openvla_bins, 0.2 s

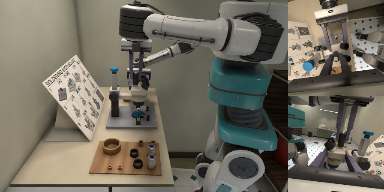R -26 -44 946, 2 55 -84, -100 -4 -4, 70. L -38 -91 896, -5 90 44, 100 6 -1, 27. Base. Camera 535, 3 -90 -43

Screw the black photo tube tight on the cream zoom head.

128 128 128 128 128 128 119 128 128 128 124 201 164 0 128 128 128
